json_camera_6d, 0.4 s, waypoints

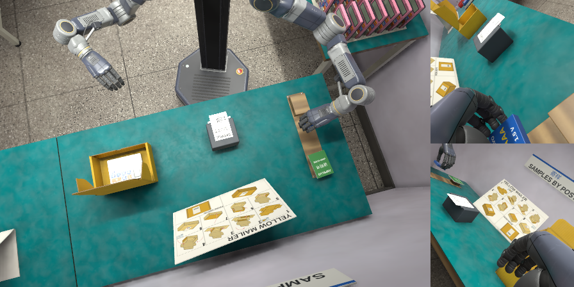R -394 -254 1062, 31 47 83, 64 54 -54, 45, tips 15 17 125, 21 77 125, 4 77 125, -12 78 122, -27 80 110. L 395 -91 1102, 3 30 95, 97 -23 4, 45, tips 15 -16 124, 21 -76 125, 4 -76 125, -12 -72 121, -27 -72 109. Base. Camera 1937, 0 -19 -98
{"right": {"position": [-0.394, -0.254, 1.062], "rotation": [0.699, -0.703, 0.132, 0.644, 0.537, -0.545], "gripper": 0.045, "thumb": [0.015, 0.017, 0.125], "index": [0.021, 0.077, 0.125], "middle": [0.004, 0.077, 0.125], "ring": [-0.012, 0.078, 0.122], "little": [-0.027, 0.080, 0.110]}, "left": {"position": [0.395, -0.091, 1.102], "rotation": [-0.228, -0.926, 0.301, 0.973, -0.227, 0.041], "gripper": 0.045, "thumb": [0.015, -0.016, 0.124], "index": [0.021, -0.076, 0.125], "middle": [0.004, -0.076, 0.125], "ring": [-0.012, -0.072, 0.121], "little": [-0.027, -0.072, 0.109]}, "base": [0.000, 0.000, 0.000]}

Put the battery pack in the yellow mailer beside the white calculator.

{"right": {"position": [-0.394, -0.254, 1.062], "rotation": [0.699, -0.703, 0.132, 0.644, 0.537, -0.546], "gripper": 0.045, "thumb": [0.015, 0.017, 0.124], "index": [0.021, 0.078, 0.125], "middle": [0.004, 0.077, 0.125], "ring": [-0.012, 0.078, 0.122], "little": [-0.027, 0.080, 0.110]}, "left": {"position": [0.321, -0.098, 1.072], "rotation": [-0.568, -0.789, 0.233, 0.822, -0.558, 0.114], "gripper": 0.030, "thumb": [0.016, -0.030, 0.122], "index": [0.021, -0.067, 0.124], "middle": [0.004, -0.072, 0.125], "ring": [-0.012, -0.073, 0.122], "little": [-0.027, -0.072, 0.109]}, "base": [0.000, 0.000, 0.000]}
